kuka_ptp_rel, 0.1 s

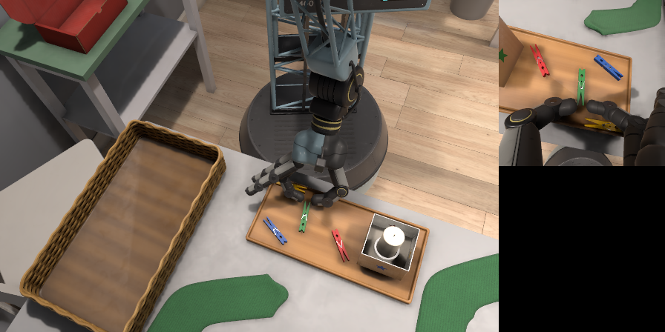R joints 18 41 18 141 -151 40 -116, 603 -64 24, 54 -19 -82, -22 -97 9, 14, tips 0 -20 158, 30 125 156, 0 18 160, -30 123 159. Torso joints 513. Camera 1000 -106 889, -49 -9 -87, -3 100 -9

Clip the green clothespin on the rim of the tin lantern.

PTP_REL {A1 -0.05, A2 0.32, A3 -0.02, A4 -0.07, A5 -0.10, A6 0.26, A7 0.09}
GRIP(14.5)
